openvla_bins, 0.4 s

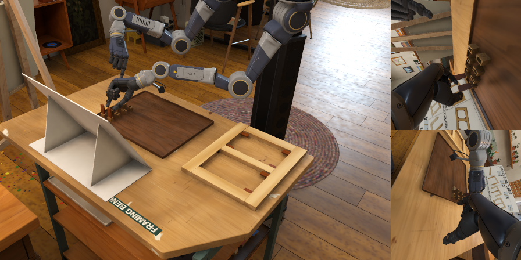R -335 -255 1551, -31 85 42, 44 52 -73, 66, tips 15 -9 124, 15 102 125, 6 43 74, -10 40 66, -21 39 60. L -321 -93 1376, -53 82 -21, 78 38 -49, 12, tips 15 -28 124, 15 -66 125, 7 -43 74, -10 -40 66, -22 -38 59. Base. Camera 778, 3 -82 -56

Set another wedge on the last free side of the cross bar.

128 128 128 128 128 128 177 128 128 128 128 128 128 128 128 128 128 128 128 128 128 128 123 136 126 128 128 129 30 128 128 128 128 128 128 128 128 128 128 128 128 128 128 128 128 128 128
